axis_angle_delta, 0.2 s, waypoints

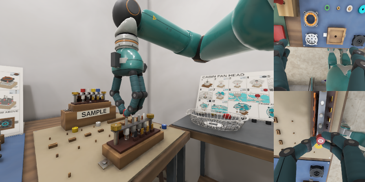R 364 -236 110, 2 0 -100, -99 -14 -2, 9, tips 0 -13 145, 12 13 146, -12 12 146. L 424 285 272, 0 0 -100, 0 -100 0, 126, tips 0 75 145, 12 -74 147, -12 -74 147. Base. Head -46 1. Camera 160 -65 162, 70 -72 -2, -72 -70 0

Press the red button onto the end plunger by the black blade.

right position: 0.0 0.0 0.0; rotation: -0.09 0.75 0.65 0.2; gripper: 0.0; thumb: 0.0 1.7 -0.8; index: 0.0 -1.2 -0.5; middle: 0.0 -1.4 -0.6
left position: 0.0 0.0 0.0
base: 0.0 0.0 0.0
head: 0.1 0.1
